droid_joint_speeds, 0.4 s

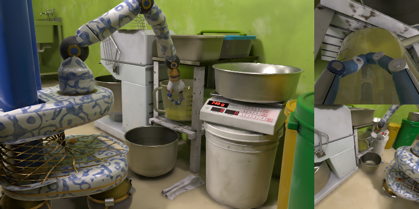R joints 26 50 18 103 18 10 -118, 608 -54 401, 38 18 -91, 6 97 22, 0, tips 0 -6 147, 8 1 146, -9 5 146. Torso joints 137. Camera -414 -1027 769, 64 72 -26, 75 -66 1

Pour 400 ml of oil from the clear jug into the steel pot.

[-0.23, -0.30, -0.41, 0.22, 0.55, 0.26, -0.57, 0.82, 0.000, 0.000, 0.000, 0.000, 0.000, 0.000, 0.000, 0.000, 0.000, 0.000]
